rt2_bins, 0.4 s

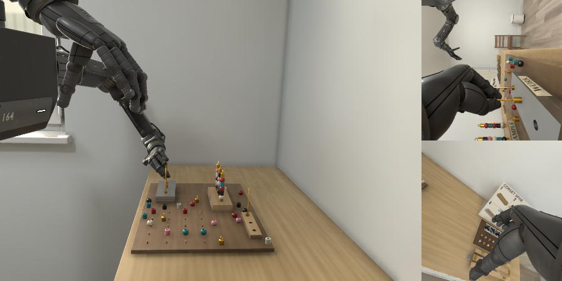R 434 -308 378, 0 0 -100, 100 0 0, 81, tips 13 -10 103, 18 89 104, 3 90 105, -11 90 102, -24 88 86. L 376 335 82, 69 -41 -60, 25 91 -33, 0, tips 12 -33 104, 20 -43 106, 6 -45 104, -8 -34 52, -18 -33 48. Base. Camera 608 -711 416, -8 98 -20, 100 9 3

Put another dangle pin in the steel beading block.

0 128 128 128 128 128 128 0 128 128 128 128 128 128 128 128 128 128 128 128 128 128 128 128 128 124 128 128 128 255 128 129 128 128 128 128 128 128 128 128 128 128 128 128 128 128 128 128
